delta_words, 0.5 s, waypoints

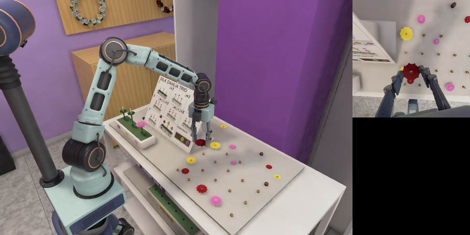R 85 671 874, 0 100 0, 84 0 -54, 54. Base. Camera 819, -2 53 85, 100 4 0

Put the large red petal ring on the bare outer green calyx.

R left 153 up 43 away 118 tipaway 0 close 5
